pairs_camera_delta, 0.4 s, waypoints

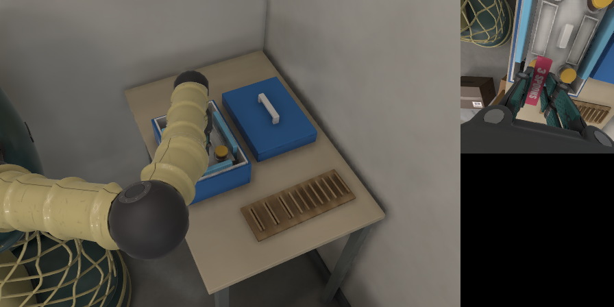R -91 -14 1236, 1 61 79, 93 -30 23, 24. Base. Camera 1161, 0 -61 -79

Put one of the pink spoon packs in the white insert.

position x=-43 y=-58 z=+45 rotation rx=+0.5 ry=-1.1 rz=-1.2 grip=-24 | base forward=+0 left=+0 turn_left=+0.0
